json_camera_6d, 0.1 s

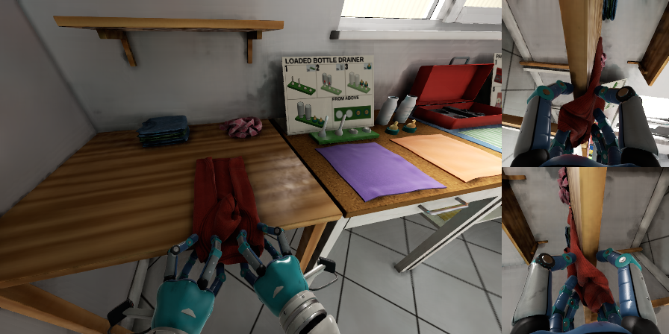R 5 144 336, -46 -40 80, -61 79 4, 40, tips 0 -27 123, 30 0 124, 0 26 123, -26 0 123. L -87 155 320, 8 -46 89, -73 -64 -26, 39, tips 0 27 123, 32 0 124, 0 -26 123, -26 0 123. Base. Head -11 37. Camera 1077, 0 -80 -60
{"right": {"position": [0.005, 0.144, 0.336], "rotation": [0.646, 0.468, 0.603, -0.613, 0.789, 0.044], "gripper": 0.040, "thumb": [0.000, -0.027, 0.123], "index": [0.030, 0.000, 0.124], "middle": [0.000, 0.026, 0.123], "ring": [-0.026, 0.000, 0.123]}, "left": {"position": [-0.087, 0.155, 0.320], "rotation": [-0.683, 0.622, 0.383, -0.726, -0.636, -0.261], "gripper": 0.039, "thumb": [0.000, 0.027, 0.123], "index": [0.032, 0.000, 0.124], "middle": [0.000, -0.026, 0.123], "ring": [-0.026, 0.000, 0.123]}, "base": [0.000, 0.000, 0.000], "head": [-0.200, 0.649]}

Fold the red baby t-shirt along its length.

{"right": {"position": [0.004, 0.143, 0.335], "rotation": [0.646, 0.468, 0.603, -0.612, 0.789, 0.044], "gripper": 0.012, "thumb": [0.000, -0.014, 0.118], "index": [0.007, 0.000, 0.115], "middle": [0.000, 0.007, 0.115], "ring": [-0.007, 0.000, 0.115]}, "left": {"position": [-0.087, 0.155, 0.320], "rotation": [-0.684, 0.620, 0.385, -0.725, -0.636, -0.263], "gripper": 0.011, "thumb": [0.000, 0.014, 0.118], "index": [0.009, 0.000, 0.116], "middle": [0.000, -0.007, 0.115], "ring": [-0.007, 0.000, 0.115]}, "base": [0.000, 0.000, 0.000], "head": [-0.200, 0.649]}
